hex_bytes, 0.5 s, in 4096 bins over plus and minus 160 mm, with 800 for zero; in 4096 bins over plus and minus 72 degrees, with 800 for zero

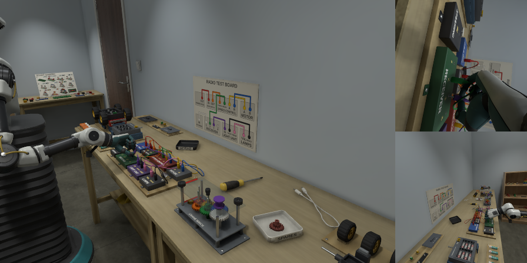R -305 477 1159, 79 60 -8, 14 -7 99, 0, tips 16 36 106, 20 56 108, 7 45 62, -10 43 56, -23 42 51. Base. Camera 533, -1 31 95, 100 3 0

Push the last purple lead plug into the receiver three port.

80F7FF816800800800FFF800800800800800800800800800800800800800800800800800800
